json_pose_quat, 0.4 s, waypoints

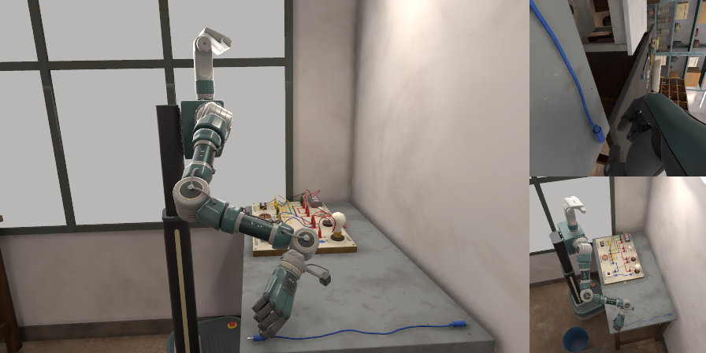R 70 -656 833, -69 16 -71, -22 -98 -1, 10, tips 17 29 106, 18 65 108, 7 44 74, -10 40 66, -21 39 60. Base. Camera -75 -1246 1323, 27 94 -22, 96 -28 -2
{"arm": {"position": [0.070, -0.656, 0.833], "rotation": [0.048, -0.919, 0.098, 0.378], "gripper": 0.010, "thumb": [0.017, 0.029, 0.106], "index": [0.018, 0.065, 0.108], "middle": [0.007, 0.044, 0.074], "ring": [-0.010, 0.040, 0.066], "little": [-0.021, 0.039, 0.060]}, "base": [0.000, 0.000, 0.000]}

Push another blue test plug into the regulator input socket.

{"arm": {"position": [0.072, -0.656, 0.809], "rotation": [0.045, -0.923, 0.096, 0.370], "middle": [0.006, 0.043, 0.074], "ring": [-0.010, 0.040, 0.065]}}
